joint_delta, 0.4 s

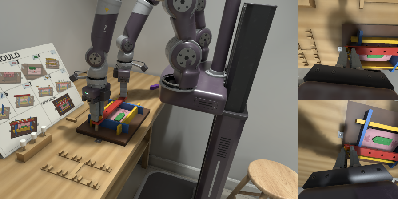R joints -45 23 35 97 0 26 24, 318 68 79, 0 -1 -100, -36 93 -1, 15. L joints 23 13 38 116 0 13 148, 318 299 79, 1 0 -100, -16 -99 0, 15. Torso joints 687. Base. Camera -48 911 494, 25 -87 -43, -94 -32 9

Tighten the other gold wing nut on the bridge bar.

R498502500498493502658485 L499502497503494498045485 B500500500
